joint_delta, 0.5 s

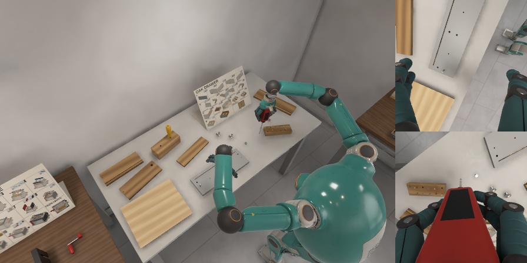R joints 120 49 -74 76 103 -100 -9, 560 -109 273, 0 -1 -100, 44 90 -1, 35, tips 0 -27 145, 12 24 145, -12 25 146. L joints 138 93 -110 113 112 -71 60, 468 287 236, 15 -16 -98, -94 -32 -9, 126, tips 0 83 141, 12 -83 142, -12 -83 142. Torso joints 429. Base. Camera 27 759 1403, 48 -35 -80, -61 -80 -2

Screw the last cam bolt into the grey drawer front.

R507344498444478534404485t500543477i500464481m500465485 L379286475378470575415500t500499500i500502501m500502501 B500500500
